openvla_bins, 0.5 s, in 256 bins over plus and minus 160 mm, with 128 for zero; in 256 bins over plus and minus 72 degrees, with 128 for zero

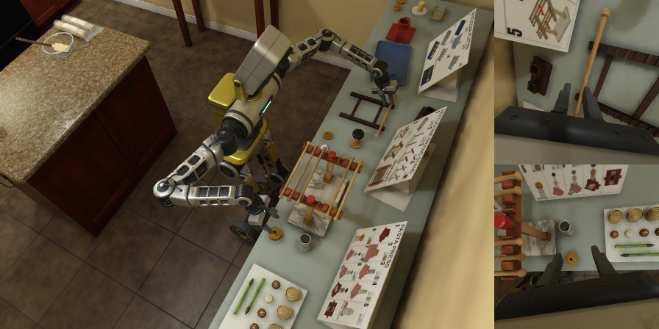R 99 224 1400, 52 57 64, -33 82 -47, 55. L 700 -310 1837, 44 63 64, -75 -13 64, 23. Base. Camera 1572, -10 -53 -84

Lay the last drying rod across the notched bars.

128 128 128 128 128 128 126 138 164 178 128 128 128 54 128 128 128
